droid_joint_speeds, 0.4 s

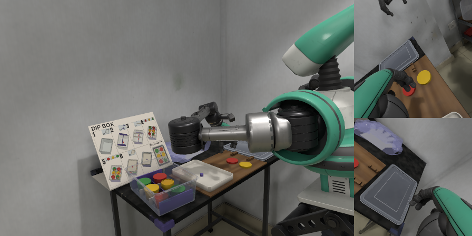R joints -32 57 64 140 73 -85 18, 354 -386 998, 1 -1 -100, 100 1 1, 66, tips 15 6 125, 24 88 126, 6 87 126, -10 40 66, -22 39 60. L joints 92 40 -86 105 103 -59 -29, 447 -1 926, -1 0 -100, -2 100 0, 68, tips 15 -5 124, 24 -88 126, 7 -88 126, -10 -40 66, -21 -39 60. Torso joints 225. Base. Camera -221 845 1341, 74 -62 -24, -65 -76 -5

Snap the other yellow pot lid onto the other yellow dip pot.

[0.01, 0.00, 0.01, 0.00, 0.01, -0.01, 0.00, 0.31, 0.000, 0.000, 0.000, 0.000, 0.000, 0.000, 0.000, 0.000, 0.000, 0.000, 0.000, 0.000, 0.000, 0.000, 0.000, -0.04, -0.70, -0.04, -0.50, 0.03, -0.02, -0.24, 0.29, 0.000, 0.000, 0.000, 0.000, 0.000, 0.000, 0.000, 0.000, 0.000, 0.000, 0.000, 0.000, 0.000, 0.000, 0.000, -0.003, 0.000, 0.000, 0.000]
